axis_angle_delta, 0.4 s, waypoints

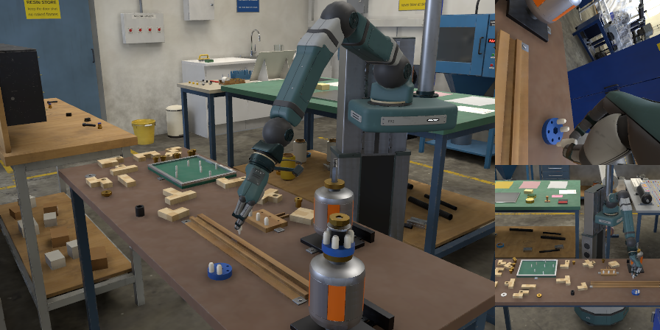R 499 -517 110, -15 -35 -92, 93 -37 -1, 0, tips 15 37 124, 16 59 125, 7 45 62. Base. Camera 1526 -570 569, -95 7 -29, 8 100 -2

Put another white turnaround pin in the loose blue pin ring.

position: 5.5 -3.0 -3.6; rotation: -0.09 -0.35 0.93 1.7; thumb: 0.1 1.2 -0.4; index: 0.2 -1.2 -0.4; middle: 0.0 0.0 0.0
base: 0.0 0.0 0.0
